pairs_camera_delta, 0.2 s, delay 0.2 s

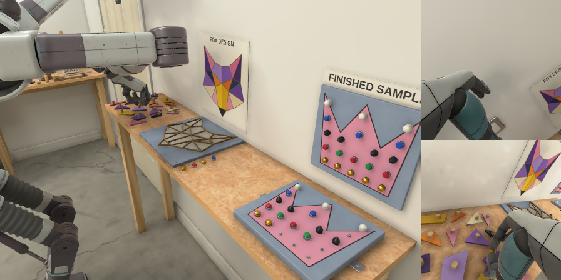R -317 -155 1332, 5 78 62, 97 12 -22, 0, tips 24 44 133, 27 72 136, 8 55 79. L -285 -560 1114, 33 73 59, -82 53 -20, 119, tips 22 14 152, 30 -130 154, 6 -130 154. Base. Camera 1346, -3 -89 -46

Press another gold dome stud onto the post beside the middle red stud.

R: position x=+53 y=+37 z=-76 rotation rx=-0.4 ry=+0.1 rz=+0.1 thumb thumb_x=+2 thumb_y=+11 thumb_z=-5 index index_x=+3 index_y=-11 index_z=-6 middle middle_x=+0 middle_y=+1 middle_z=+0 | L: position x=+1 y=+0 z=+0 rotation rx=+0.1 ry=-0.1 rz=+0.1 | base forward=+0 left=+0 turn_left=+0.0
